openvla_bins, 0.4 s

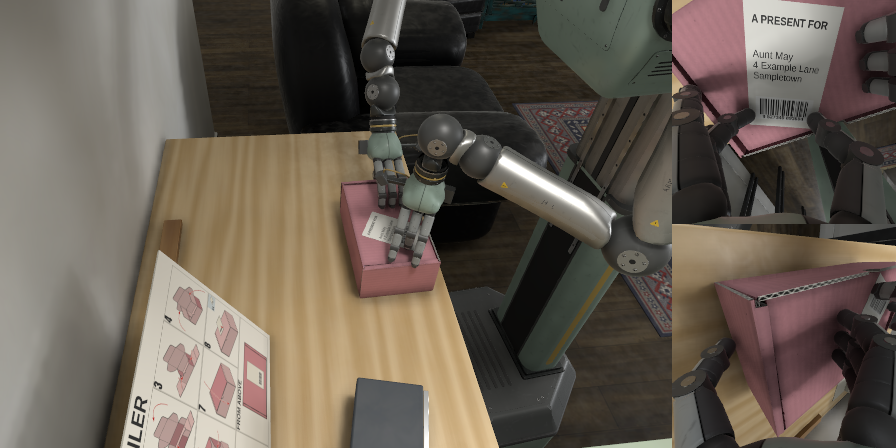R 112 -61 1161, 4 98 17, 16 16 -97, 104, tips 0 -62 145, 23 60 147, 0 60 146, -23 60 146. L 158 13 1036, -9 70 71, 32 -65 69, 54, tips 0 34 145, 23 -86 142, 0 -38 146, -23 -79 144. Base. Camera 852, 3 -70 -72

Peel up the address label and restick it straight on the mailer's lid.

128 128 128 128 128 128 180 128 128 128 128 128 128 128 128 128 128 128 128 129 127 126 128 128 128 78 128 128 128 128 128 128 128 128 128 128 128 128 128 128 128
